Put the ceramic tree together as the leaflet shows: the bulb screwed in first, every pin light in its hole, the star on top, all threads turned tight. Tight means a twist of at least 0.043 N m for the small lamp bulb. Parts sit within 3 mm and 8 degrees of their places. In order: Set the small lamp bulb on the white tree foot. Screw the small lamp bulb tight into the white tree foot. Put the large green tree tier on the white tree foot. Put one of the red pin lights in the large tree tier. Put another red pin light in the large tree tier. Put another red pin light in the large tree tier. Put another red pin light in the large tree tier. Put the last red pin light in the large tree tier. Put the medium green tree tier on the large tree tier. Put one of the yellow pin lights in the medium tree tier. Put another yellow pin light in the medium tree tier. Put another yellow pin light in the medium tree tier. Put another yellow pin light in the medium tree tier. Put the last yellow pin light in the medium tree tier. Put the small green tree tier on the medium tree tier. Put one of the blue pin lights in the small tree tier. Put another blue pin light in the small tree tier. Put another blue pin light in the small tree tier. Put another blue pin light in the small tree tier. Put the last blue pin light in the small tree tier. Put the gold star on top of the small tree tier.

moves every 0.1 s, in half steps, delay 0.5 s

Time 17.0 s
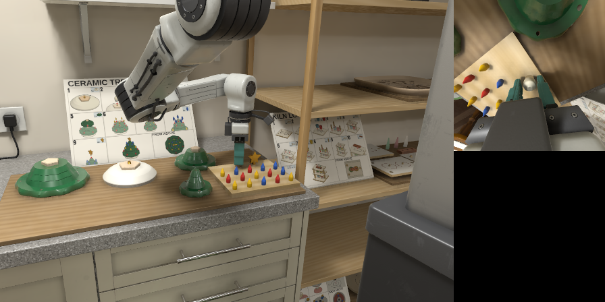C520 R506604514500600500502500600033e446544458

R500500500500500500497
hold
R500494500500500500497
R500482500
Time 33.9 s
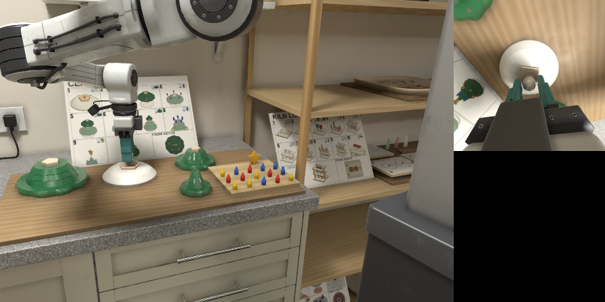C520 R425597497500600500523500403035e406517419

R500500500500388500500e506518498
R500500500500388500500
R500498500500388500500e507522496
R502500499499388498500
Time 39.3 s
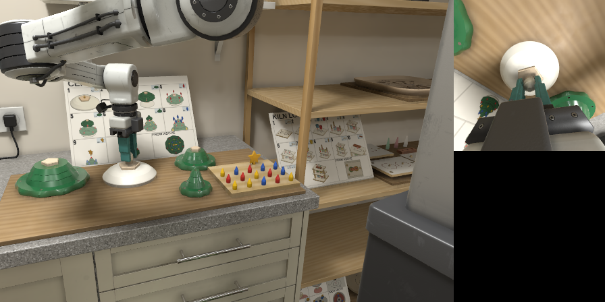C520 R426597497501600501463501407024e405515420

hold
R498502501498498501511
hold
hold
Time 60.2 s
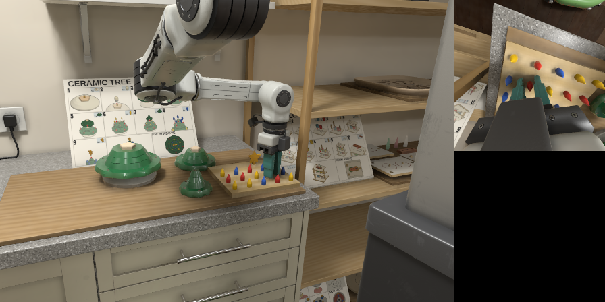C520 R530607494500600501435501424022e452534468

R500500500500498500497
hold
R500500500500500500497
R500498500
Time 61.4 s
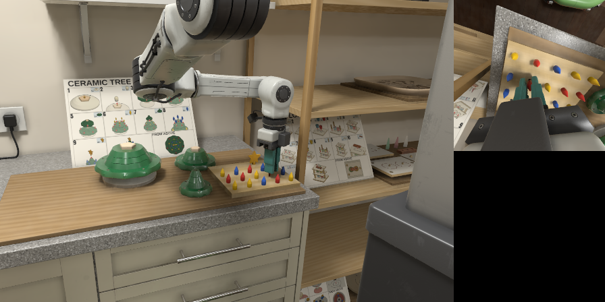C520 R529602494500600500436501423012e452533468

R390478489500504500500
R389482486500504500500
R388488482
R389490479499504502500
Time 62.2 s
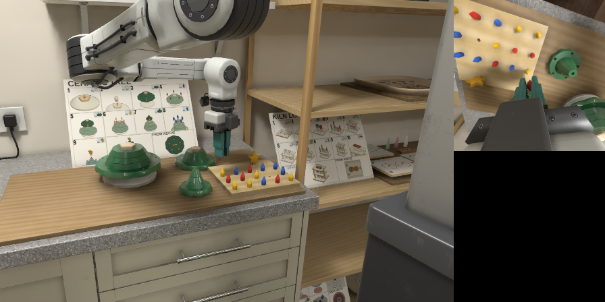C520 R490591493501600501432501427012e423522450

R392498474500504500500
R399498476
R423498481500502500500
R447502489
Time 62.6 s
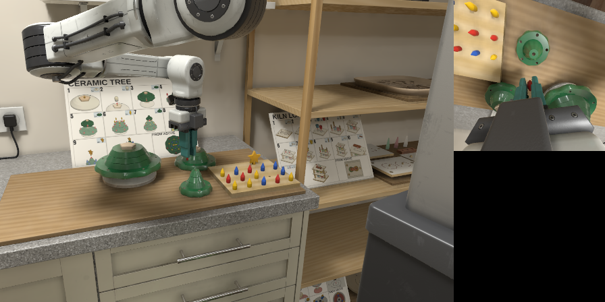C520 R467590488500600500430500429012e410516432

R473506494499502502500
R491508498
R500504500e499496502
Re498494501
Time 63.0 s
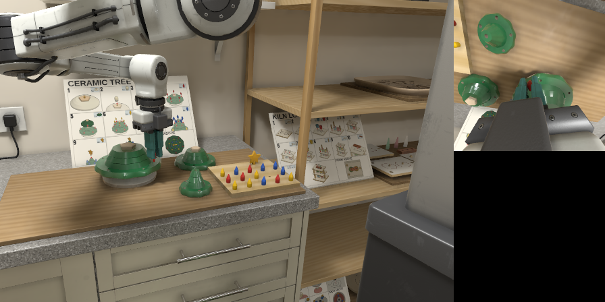C520 R445589483501600500428501430012e404513415

hold
hold
hold
R500510500
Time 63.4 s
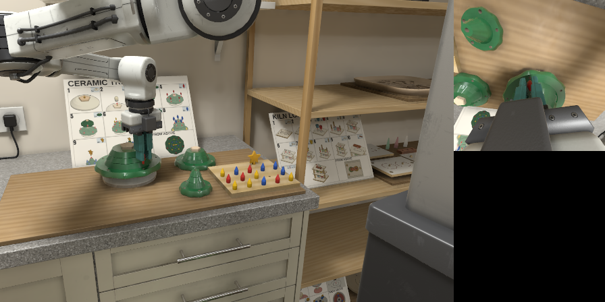C520 R440591482500600500427500431012e403513411

R499520502
R499524502501500498500
R500520500
R501518498500500500500
R502516499
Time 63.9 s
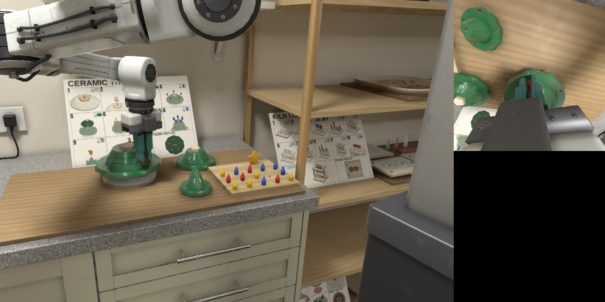C520 R440591481500600500427500431012e402512411

R500510500
hold
hold
R500502500500500500510
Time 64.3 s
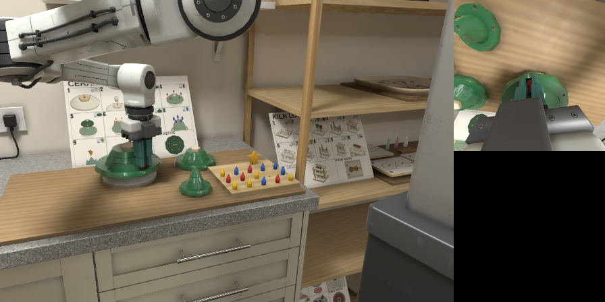C520 R440595482501600500427501431012e403515410

hold
hold
hold
hold
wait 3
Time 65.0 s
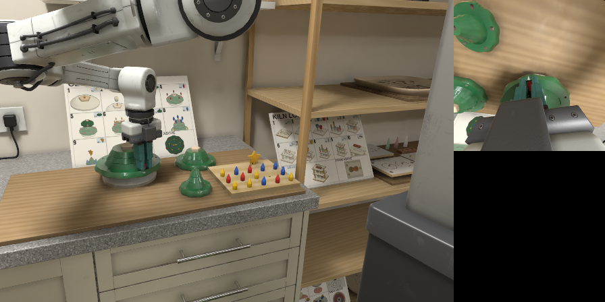C520 R440597482500600500427500431012e403516411

R500478500
R502456499
R510448499500498500500
R525456499500496500503
R551464501500494500500e501482525
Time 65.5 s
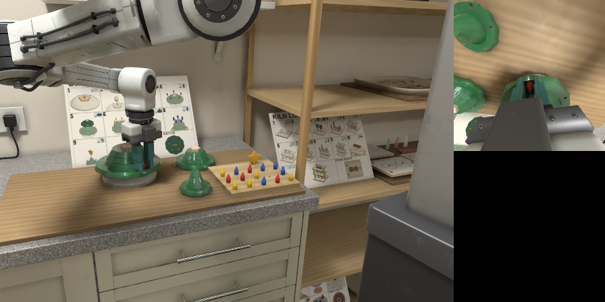C520 R440597482500600500427500431022e403516411

R573470501500492500500e506486540
R593482503500490500500
R601494503500490500500
R606502504498490501500
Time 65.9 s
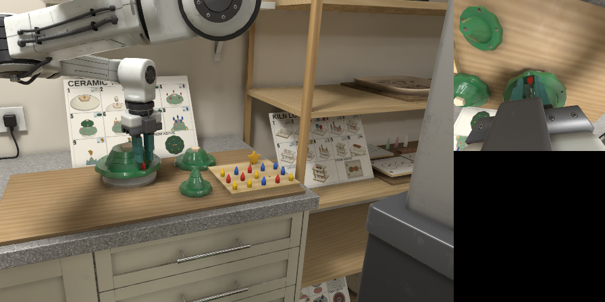C520 R441590482500600500428500431022e402513410

R606506504500490500500
R607512503499490498500
R606516504500492500500
R606516504500492500500
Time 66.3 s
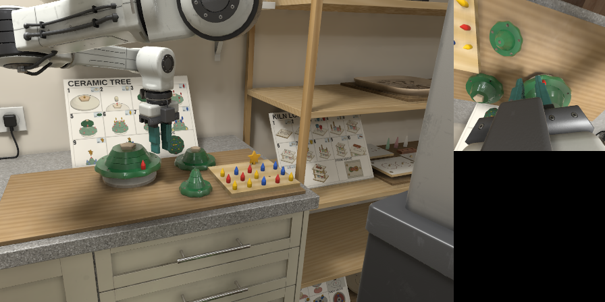C520 R455584482500600501432501427025e404510418

R604516504500490500500e561528578
R604518504500490500500e566530574
R604520506500490500500e573534570
R604520506499490498500e578534564
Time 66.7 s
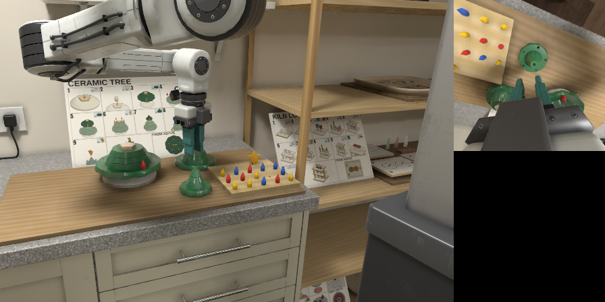C520 R477586483500600500437500422025e411516433

R604520504500490500500e581530561
R601520503502490499500e583528554
R593518505502492499500
R572516503499494498500
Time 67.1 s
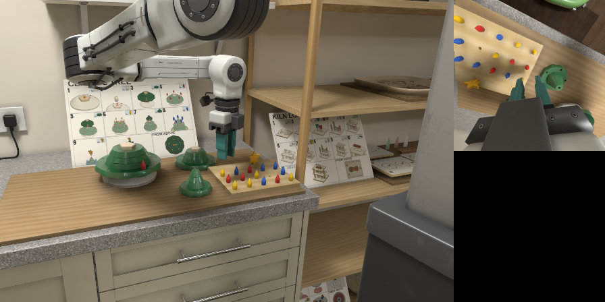C520 R499589484500600500443500418025e424523450

R549514502500496500500
R525514501
R509512502
R500508500
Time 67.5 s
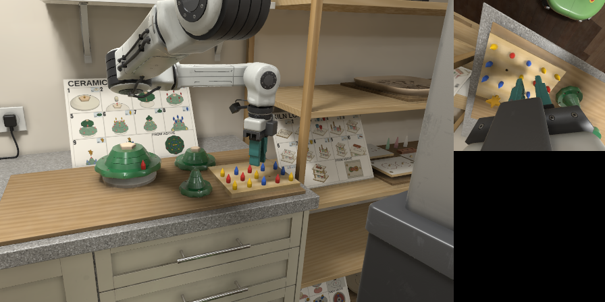C520 R521594485500600500449500414025e441530463

hold
hold
hold
R500516500
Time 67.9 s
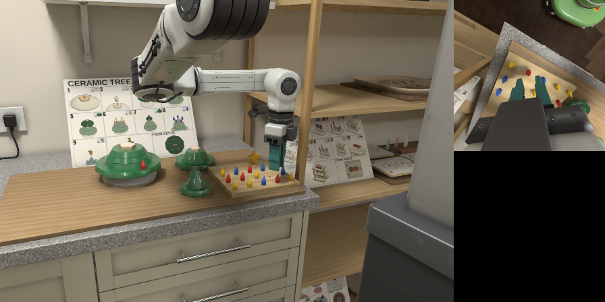C520 R532597485500600500452500412025e451533468

R502532499
R502538499499498498500
R500532500499498498497
R498520501500500500500
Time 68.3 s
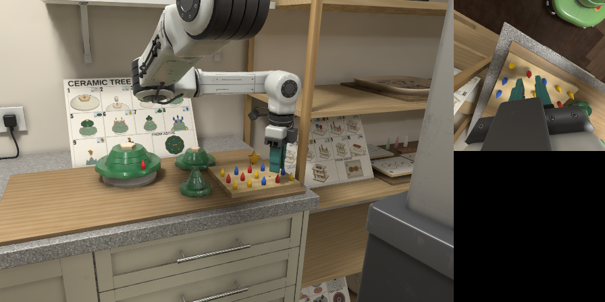C520 R532598485500600500452500412025e452534468

R500510500
hold
hold
R500498500500500500497
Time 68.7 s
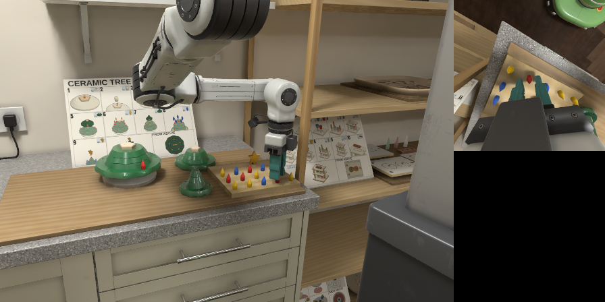C520 R532605485500600500452500412025e452536466

hold
R500498500500500500497
hold
R499500498500500500497
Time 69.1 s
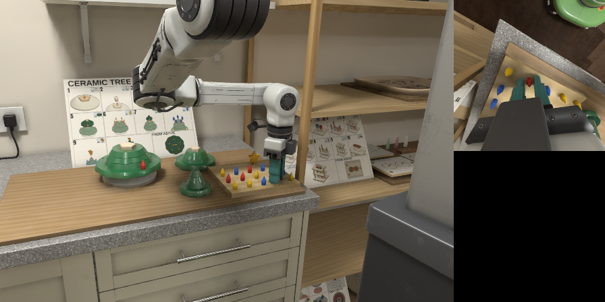C520 R532607485500600500452500412022e452538465

hold
R502500499500500500497
hold
R500496500500500500497
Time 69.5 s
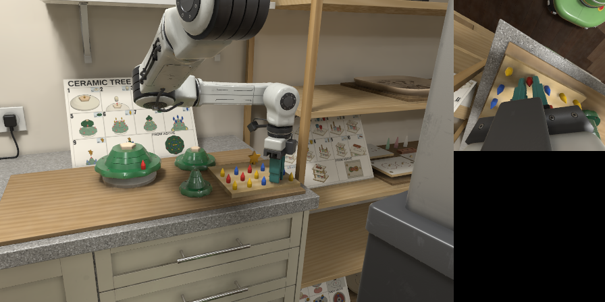C520 R532606485500600500452500412016e452538465

R500482500
R496468501
R481466506500498500500
R457468511500496500500
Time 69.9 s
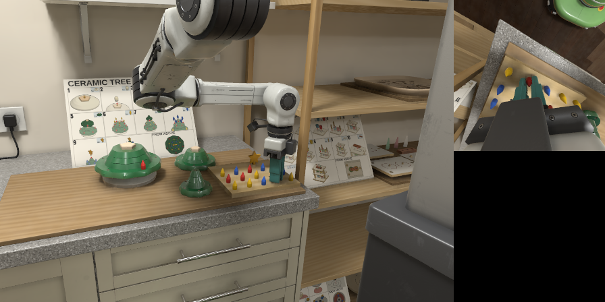C520 R532607485500600500452500412012e452538465

R430466517500494500500e442470480
R410462521500494500500e428464470
R400462522500494500500e423464459
R398462521500492500500
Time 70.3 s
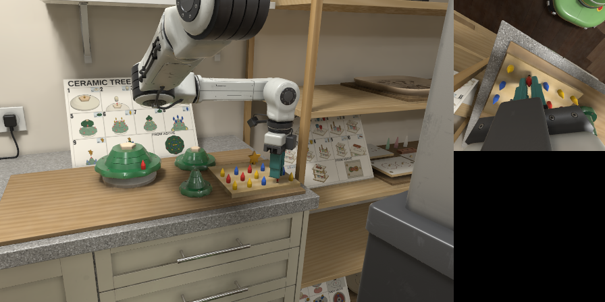C520 R532603485500600500452500412012e452536466

R397464519500492500500
R396466515500492500500
R393470514500492500500
R393470514498494501500
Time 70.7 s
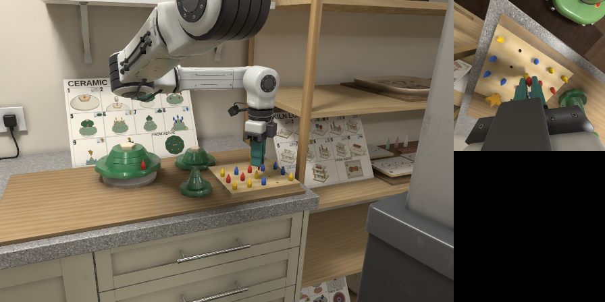C520 R519596489500600500455500410012e440531462

R393472512499494502500
R392474510501492502500e453468443
R392478510500492500500e457470442
R390480510500492500500e464474444
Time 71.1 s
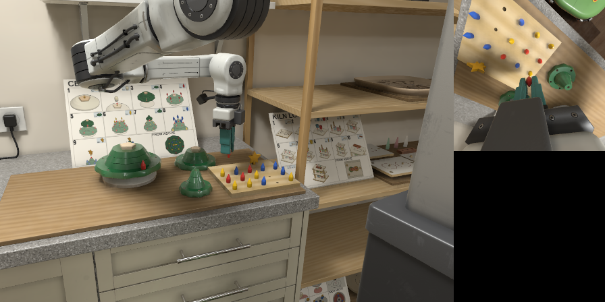C520 R494588493501600501461501408012e425524451

R392482508500492500500e469478445
R389486506501492502500
R391490506500494500500
R390494508500494500500
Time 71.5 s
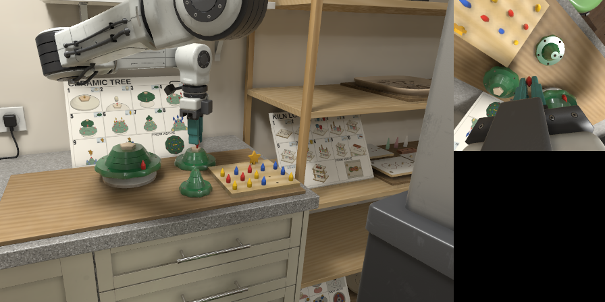C520 R471582495500600500466500406012e414518438

R390498508500492500500
R390504508501492502500
R392512508501492502500e493492483
R394520507500492500500
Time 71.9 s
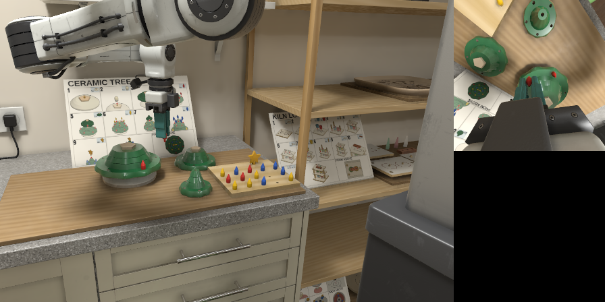C520 R448579497500600500471500404012e407514427

R404532508500494500500
R421540509501494502500
R450542507501496502500
R474538504501496502500
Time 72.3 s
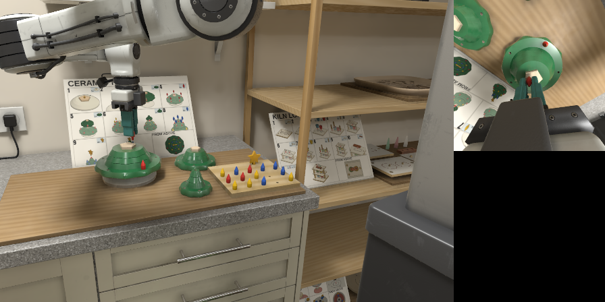C520 R425579499501600500476500403012e405513419

R492528502
R499514502
hold
hold
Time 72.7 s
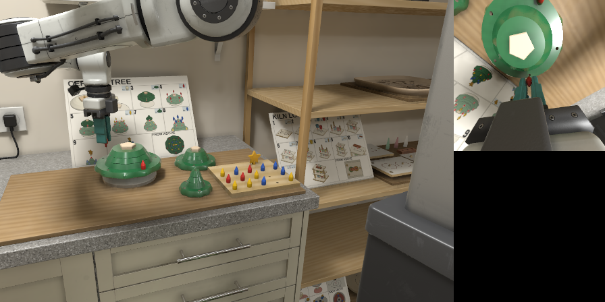C520 R407585500501600500480500402012e405514419

R502500499
hold
hold
hold
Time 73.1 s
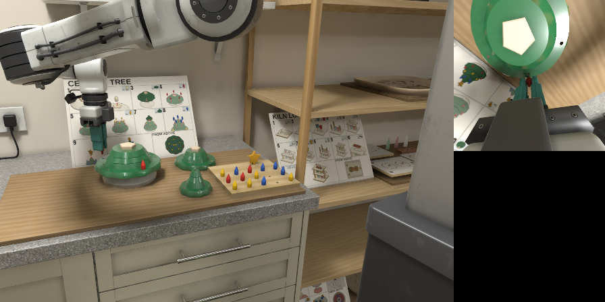C520 R404591501500600500482500402012e406517420

R500508500
R501518502
R502522501
R502518499
R500516500
R500516500
R502510499
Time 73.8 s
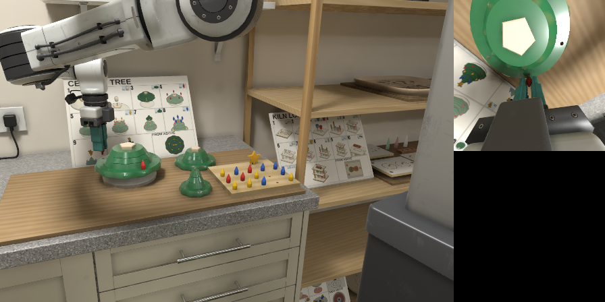C520 R404592501500600500482500402012e406518420

hold
hold
R500502500499500498510
hold
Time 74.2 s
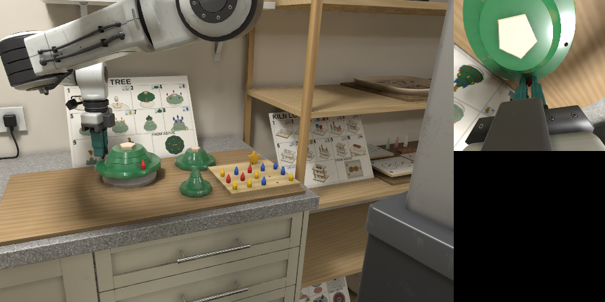C520 R404595501500600500482500402012e407520420

hold
hold
hold
hold
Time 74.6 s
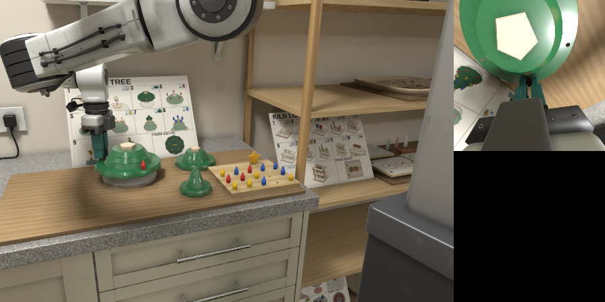C520 R404597501500600500482500402012e407521420

hold
hold
R500478500e494478500
R502456499e491470497
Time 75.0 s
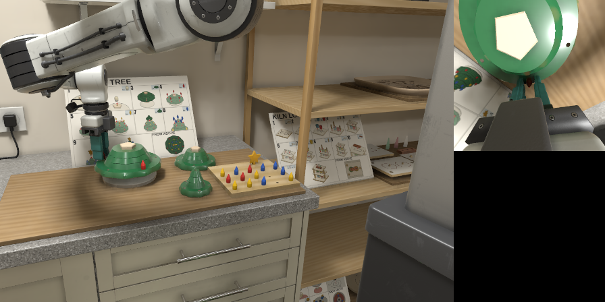C520 R404598501501600500482500402022e407521421

R512444498
R531446499500498500503
R557450502500494500500
R582456502500492500500
R601472503500492500500e502490514
R609484502498492501500e505492524
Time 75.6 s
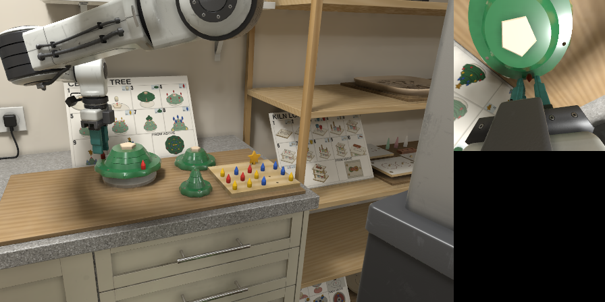C520 R404592501501600500482500402022e406518420

R611496502498492501500e512504532
R613504501499492498500e514512533
R614512503499492498500
R611518502500494500500
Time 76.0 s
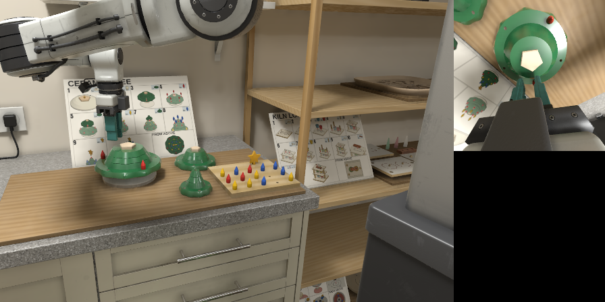C520 R418582502500600501486501401024e405514420

R611518502500494500500
R611520502500492500500
R611522502499492498500e538522555
R611522500499492498500
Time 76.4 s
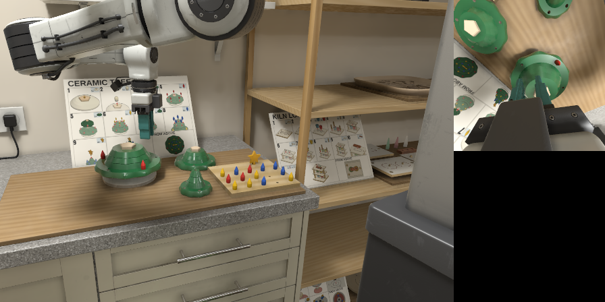C520 R441582502500600500492500400025e407514426

R611524500500492500500
R611524500500492500500
R611522500500492500500
R608522499500492500500e561522557
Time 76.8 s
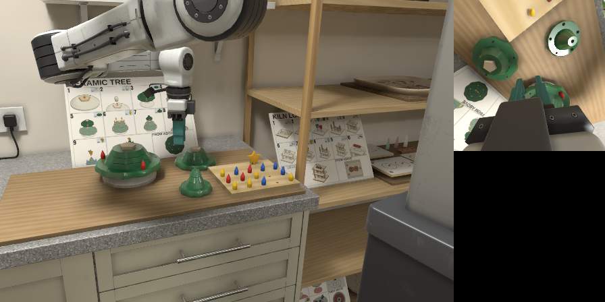C520 R465586503500600500498500400025e413520436

R608522497500494500500
R602518498502494499500
R583516498502494499500
R558514497
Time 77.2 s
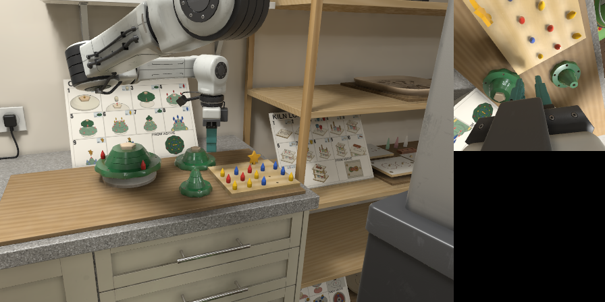C520 R485590503500600500503500400025e423525448

R531512499499498498500
R512510498
R500506500
hold
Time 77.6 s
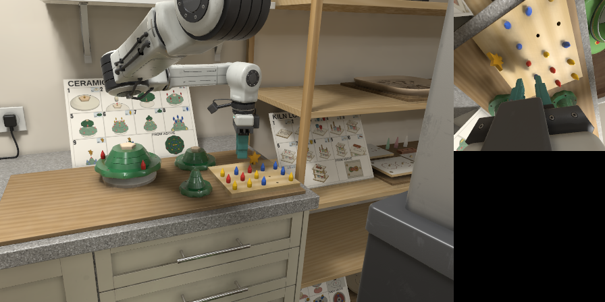C520 R508595502500600500508500400025e437530460

hold
R500500500
hold
hold
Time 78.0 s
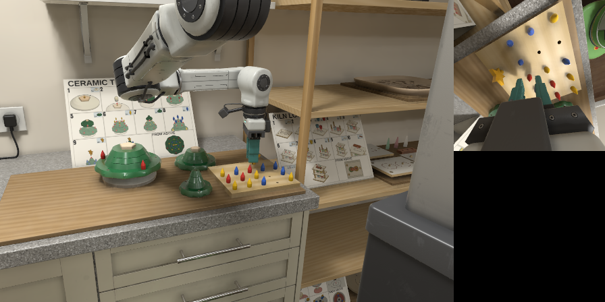C520 R516598502501600500510500401025e443533463

R500516500
R500532500501500502500
R500540500
R502534499500500500497
R500522500
R500508500e501498502
hold
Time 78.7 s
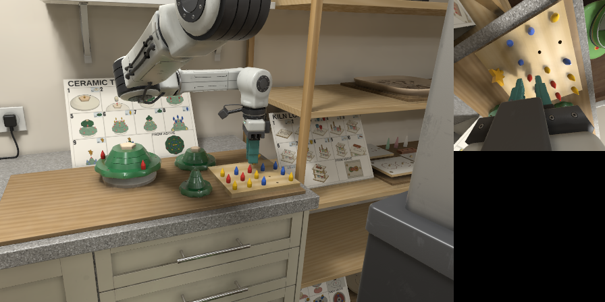C520 R516599502501600500510500400025e443533462

hold
R500500500500500500497
hold
R500500500500500500497
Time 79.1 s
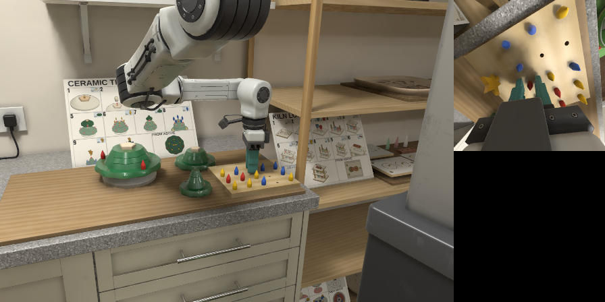C520 R516606502500600500510500401025e445537461

hold
R500498500500500500497
hold
R500500500500500500497
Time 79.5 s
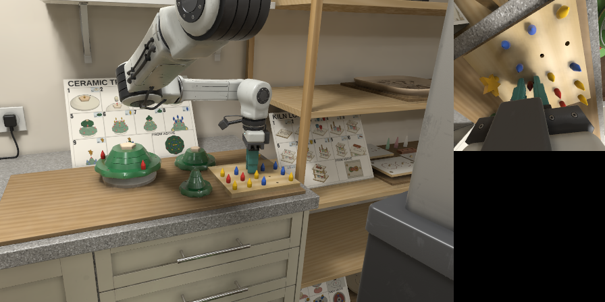C520 R516607502500600500510500401019e444536462

hold
R499500498500500500497
hold
R500492500
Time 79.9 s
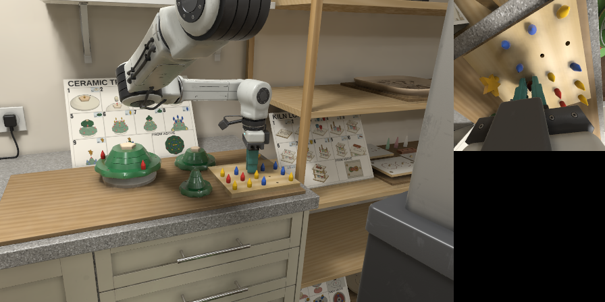C520 R516607502500600500510500401013e444536462

R502476499
R492466500500498500500
R473468502500496500500
R449470505500492500500
R429470507500490500500
R411472508500488500500
